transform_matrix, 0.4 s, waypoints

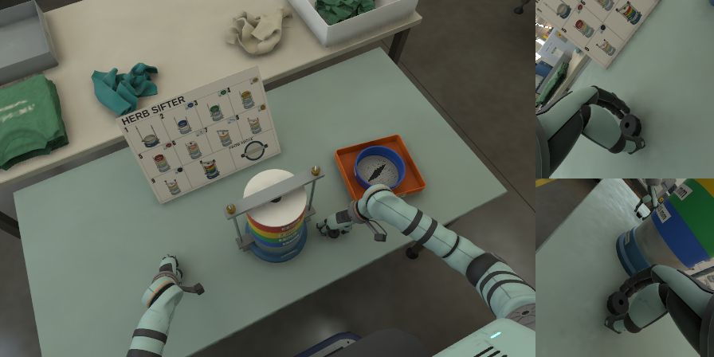R 458 -150 16, -1 0 -100, 42 91 0, 43, tips 13 12 104, 18 67 105, 4 67 105. L 545 306 16, 0 0 -100, -100 8 0, 42, tips 13 -12 105, 18 -66 105, 3 -67 105. Base. Camera 194 154 1062, 43 -18 -89, -43 -90 -3
right matrix: -0.908 0.418 -0.005 0.458 0.418 0.908 0.001 -0.150 0.005 -0.001 -1.000 0.016; gripper: 0.043; thumb: 0.013 0.012 0.104; index: 0.018 0.067 0.105; middle: 0.004 0.067 0.105
left matrix: -0.081 -0.997 -0.002 0.545 -0.997 0.081 0.004 0.306 -0.004 0.002 -1.000 0.016; gripper: 0.042; thumb: 0.013 -0.012 0.105; index: 0.018 -0.066 0.105; middle: 0.003 -0.067 0.105
base: 0.000 0.000 0.000

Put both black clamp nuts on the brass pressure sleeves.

right matrix: -0.908 0.419 -0.003 0.457 0.419 0.908 0.000 -0.150 0.003 -0.001 -1.000 0.014; gripper: 0.042; thumb: 0.013 0.013 0.104; index: 0.018 0.065 0.105; middle: 0.004 0.066 0.105
left matrix: -0.085 -0.996 -0.002 0.545 -0.996 0.085 0.005 0.306 -0.005 0.002 -1.000 0.013; gripper: 0.041; thumb: 0.013 -0.013 0.105; index: 0.018 -0.065 0.105; middle: 0.003 -0.066 0.105
